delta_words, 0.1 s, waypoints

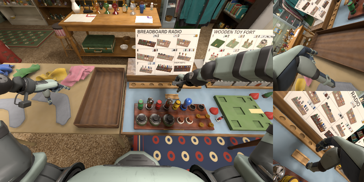R 246 473 384, -3 100 -1, 11 1 99, 52, tips 13 7 105, 20 72 106, 5 72 105, -8 34 54. L -370 421 282, 0 100 0, -52 0 -86, 61, tips 12 11 103, 13 -89 104, 5 -36 62, -9 -34 55. Base. Camera 1396, 1 80 59, 100 -1 0

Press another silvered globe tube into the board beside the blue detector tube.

R right 40 away 60 cw 32 tipright 1 close 1t500500500i500499499m500499500r500500502 L right 1 up 1 cw 1 open 1t500500500i500499500m500500500r500500500 B500500500
